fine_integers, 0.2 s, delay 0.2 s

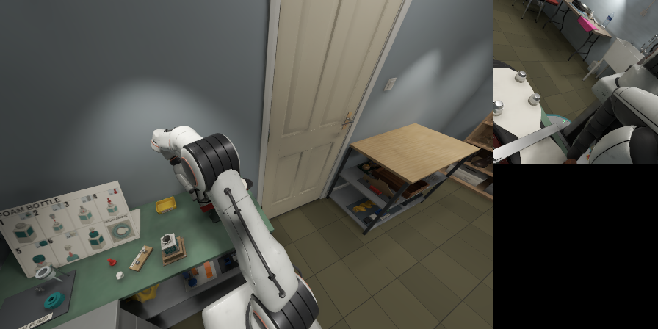R 557 44 213, -6 -3 -100, -89 -45 6, 2, tips 22 49 177, 22 83 179, 9 62 105, -14 57 94, -30 56 84. Base. Camera 17 117 835, 67 -36 -65, -47 -88 0
55720,4359,21332,26313,-16085,-479,213,2163,4920,17719,2237,8313,17875,913,6213,10543,-1383,5746,9353,-3029,5551,8444,0,0,0

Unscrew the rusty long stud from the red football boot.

55672,4334,21338,28254,-12231,-381,0,2366,6858,16994,2665,5760,17025,914,6215,9936,-1383,5746,8953,-2929,5651,8044,2,11,0
